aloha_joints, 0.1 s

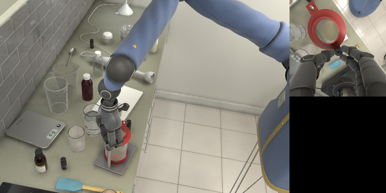R joints 113 6 -115 92 -67 22 41, 761 122 1085, 0 1 -100, -71 71 1, 15, tips 0 -20 176, 15 19 178, -15 17 178. Torso joints 774. Base. Camera 559 892 2022, 8 -75 -66, -98 -18 8
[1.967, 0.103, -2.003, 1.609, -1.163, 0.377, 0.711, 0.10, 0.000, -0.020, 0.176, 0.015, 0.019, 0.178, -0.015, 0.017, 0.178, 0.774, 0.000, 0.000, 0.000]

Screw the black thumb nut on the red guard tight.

[1.990, 0.094, -2.038, 1.614, -1.125, 0.400, 0.341, 0.00, 0.000, -0.015, 0.175, 0.015, 0.015, 0.177, -0.015, 0.014, 0.177, 0.772, 0.000, 0.000, 0.000]
